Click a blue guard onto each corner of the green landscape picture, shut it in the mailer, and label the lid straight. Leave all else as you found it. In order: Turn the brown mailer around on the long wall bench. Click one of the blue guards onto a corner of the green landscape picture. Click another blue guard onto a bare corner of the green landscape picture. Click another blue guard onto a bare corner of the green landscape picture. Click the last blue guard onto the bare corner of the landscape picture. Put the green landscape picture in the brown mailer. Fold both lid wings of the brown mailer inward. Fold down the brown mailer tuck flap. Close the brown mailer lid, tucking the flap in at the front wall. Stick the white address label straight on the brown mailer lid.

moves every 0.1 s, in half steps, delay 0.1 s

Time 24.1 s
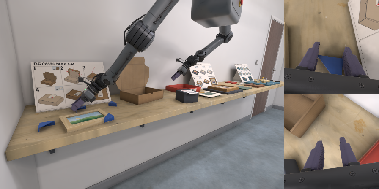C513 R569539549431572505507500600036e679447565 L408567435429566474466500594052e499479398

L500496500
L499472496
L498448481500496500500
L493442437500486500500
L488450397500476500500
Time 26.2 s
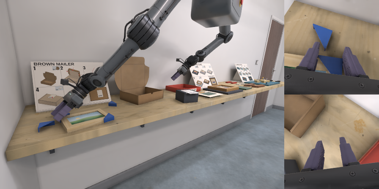C513 R569539549431572505507500600036e679447565 L406565397441566452437500578052e502477386

L503512500
L503516500497500502500
L503520500
L503520500498500501500
hold
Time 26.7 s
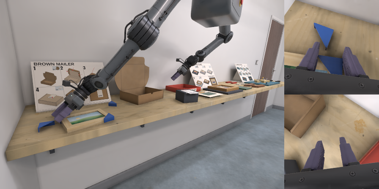C513 R569539548431572505507500600036e678447565 L406566397440563451437499577052e502477388

hold
hold
L503510500
L503500500499502498512
L503498500
hold
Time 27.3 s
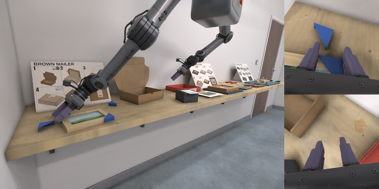C513 R569539549431572505507500600036e678448565 L407566397439563451437500578052e502478388

hold
hold
hold
L500496500
L500472500
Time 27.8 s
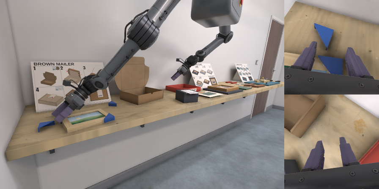C513 R569539549431572505507500600036e679447565 L407566397440563451437500578064e502477387

L499450496502500499510
L486446473503508498500
L472456448503518498500
L462490433503524495500
L463520435503526495500
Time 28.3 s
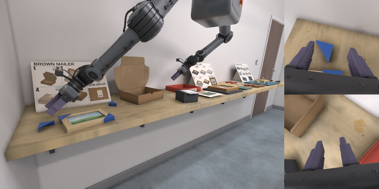C513 R569539549431572505507500600036e678447565 L402554389437565458445500583074e503472374

L480522462502516496500
hold
hold
hold
L492524493
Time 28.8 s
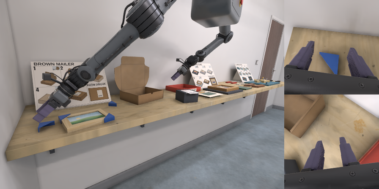C513 R569539549431572505507500600036e679447565 L399558382435567465453500588074e503470371

L484546490501502502500
L485544494
L491530495500500500466
L495514497
hold
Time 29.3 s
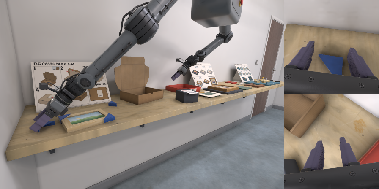C513 R569539549431572505507500600036e679447565 L396567380434567466453500588074e500473381

hold
hold
hold
L500496500
L500472500500502500500
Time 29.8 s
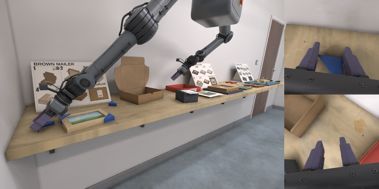C513 R569539549431572505507500600036e679447565 L396567380434567465453500588052e500473381

L502444506500506500500e517480441
L512424521500524500500
L526416543500544500500
L541422565500556500500
L554436585502562499500
